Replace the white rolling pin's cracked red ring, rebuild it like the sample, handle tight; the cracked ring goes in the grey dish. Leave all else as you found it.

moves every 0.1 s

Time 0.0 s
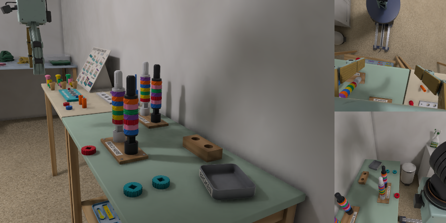C516 R388533496500600500451500587176e345348450

R500500500500500500460
R507498498500503500460
R519495494500509500460
R530493490500514500460
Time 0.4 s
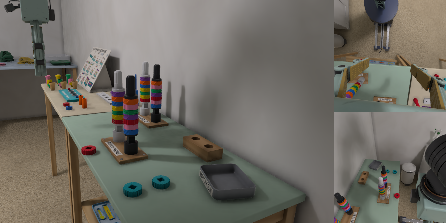C516 R394531494500600500459500591145e346348449

R538492489500516500460
R541491488500518500460
R542491488500519500460
R542491488500518499460
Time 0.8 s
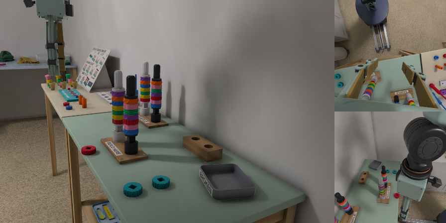C516 R412527489499600501486499599087e355350443

R542492488499518498460
R542492488499518498470
R542492489499518499500
R542491488500518499500
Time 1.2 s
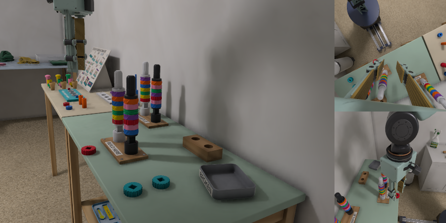C516 R430523484498600500514500599050e363353438

R542491488500518498500
R541492488499518498500
R541492490499518499500
R542491489500518498500
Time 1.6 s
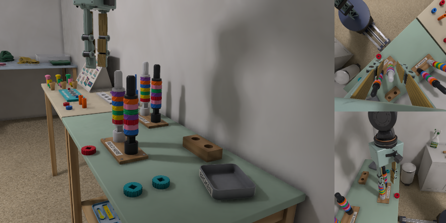C516 R446520480498600500538501593050e371357434

R542491489500518498500
R536493490500516498500
R529496492500513499500
R518498495499508499500
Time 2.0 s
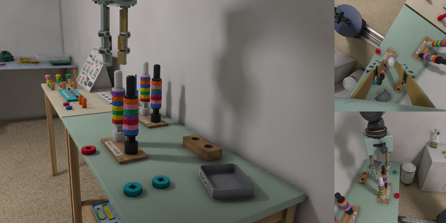C516 R463516475498600500560501580050e379362431

R508500499499503498500
hold
hold
R499501500500501499500
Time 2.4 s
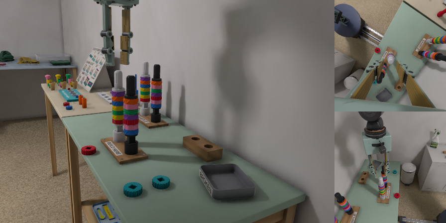C516 R464516475500600500561500579050e380362431

R500507501500507500500
R501514501500513500500
R501519502500516500500
R500519502500517500500
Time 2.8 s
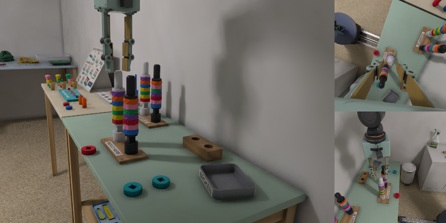C516 R465523475500600500576501565050e382365433

R501519502500517500500
R501519501500516499500
R500518500501515499500
R500515500501514500500
